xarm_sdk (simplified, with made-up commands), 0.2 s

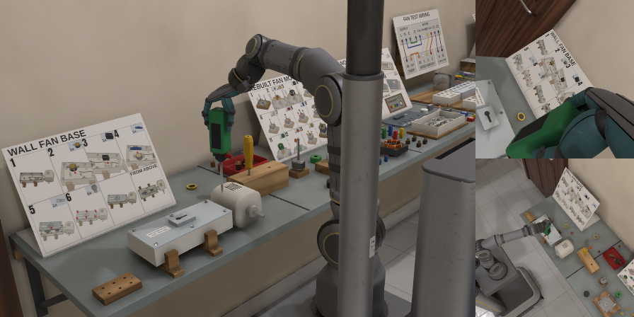R 489 -54 317, 5 3 -100, 94 35 6, 36, tips 12 14 105, 17 62 105, 3 63 105. Base. Camera -447 729 703, 69 -62 -36, -68 -73 -5
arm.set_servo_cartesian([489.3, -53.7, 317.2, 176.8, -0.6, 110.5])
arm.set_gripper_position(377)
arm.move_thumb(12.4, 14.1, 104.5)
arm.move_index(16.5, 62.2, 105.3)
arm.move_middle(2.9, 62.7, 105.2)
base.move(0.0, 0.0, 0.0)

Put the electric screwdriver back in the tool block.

arm.set_servo_cartesian([488.6, -53.0, 318.9, 176.8, -0.7, 110.5])
arm.set_gripper_position(223)
arm.move_thumb(14.6, 49.0, 91.9)
arm.move_index(16.6, 39.4, 98.3)
arm.move_middle(3.9, 50.2, 101.4)
base.move(2.8, -15.2, 0.0)
